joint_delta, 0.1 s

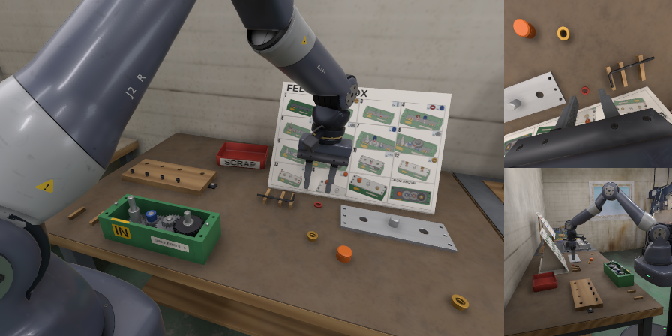R joints 32 53 67 0 61 -28, 529 -288 65, 0 1 -100, 6 100 1, 40. Torso joints 542. Base. Camera -19 -273 394, 85 24 -48, 28 -96 2

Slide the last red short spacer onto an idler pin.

R503529478498487467500 B500500500
